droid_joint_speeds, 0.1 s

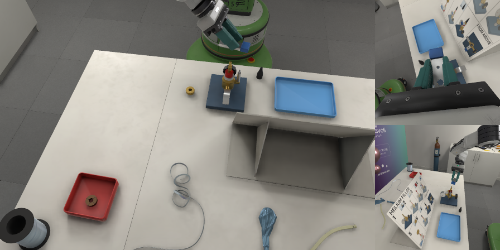R joints -30 90 118 96 -64 -102 29, 782 55 230, 11 71 -70, 99 -16 0, 25. Torso joints 544. Base. Camera 1486 84 829, -54 -14 -83, -21 98 -3

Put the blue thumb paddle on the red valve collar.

[0.00, -0.28, 0.03, -0.59, 0.00, 0.06, 0.02, 0.99, 0.001, 0.000, 0.000, 0.00]
